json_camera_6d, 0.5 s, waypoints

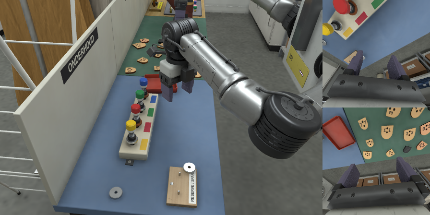R 82 -394 1115, -1 79 61, 10 -60 79, 94. L 47 -47 766, 0 79 61, 80 -36 47, 64. Camera 608, 1 -79 -61
{"right": {"position": [0.082, -0.394, 1.115], "rotation": [-0.994, -0.072, 0.077, 0.105, -0.605, 0.789], "gripper": 0.094}, "left": {"position": [0.047, -0.047, 0.766], "rotation": [-0.596, -0.492, 0.634, 0.803, -0.362, 0.474], "gripper": 0.064}}

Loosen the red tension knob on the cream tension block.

{"right": {"position": [0.082, -0.394, 1.115], "rotation": [-0.994, -0.072, 0.077, 0.105, -0.605, 0.790], "gripper": 0.094}, "left": {"position": [-0.001, -0.051, 0.769], "rotation": [0.430, -0.548, 0.718, 0.903, 0.266, -0.338], "gripper": 0.044}}
